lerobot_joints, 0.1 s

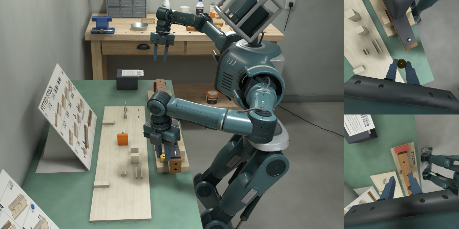R joints 115 75 -92 118 -73 99 -44, 373 -312 1082, 8 9 -99, -100 1 -8, 35. L joints 109 76 -103 101 -75 96 78, 401 394 1001, -9 -13 -99, -80 60 -1, 22. Torso joints 380. Base. Camera 489 1491 1733, -9 -88 -47, -100 8 3
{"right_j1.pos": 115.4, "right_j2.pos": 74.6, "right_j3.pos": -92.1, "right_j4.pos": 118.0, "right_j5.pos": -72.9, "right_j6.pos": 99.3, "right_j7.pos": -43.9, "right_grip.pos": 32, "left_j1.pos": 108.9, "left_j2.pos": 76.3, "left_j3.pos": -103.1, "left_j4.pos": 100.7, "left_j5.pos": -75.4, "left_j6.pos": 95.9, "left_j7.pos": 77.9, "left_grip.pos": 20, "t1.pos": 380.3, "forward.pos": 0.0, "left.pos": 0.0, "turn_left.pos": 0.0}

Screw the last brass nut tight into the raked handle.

{"right_j1.pos": 115.4, "right_j2.pos": 74.7, "right_j3.pos": -92.1, "right_j4.pos": 118.1, "right_j5.pos": -72.9, "right_j6.pos": 99.2, "right_j7.pos": -44.0, "right_grip.pos": 32, "left_j1.pos": 110.1, "left_j2.pos": 79.1, "left_j3.pos": -101.3, "left_j4.pos": 108.7, "left_j5.pos": -73.9, "left_j6.pos": 94.8, "left_j7.pos": 100.5, "left_grip.pos": 1, "t1.pos": 380.3, "forward.pos": -0.2, "left.pos": 0.0, "turn_left.pos": 0.0}
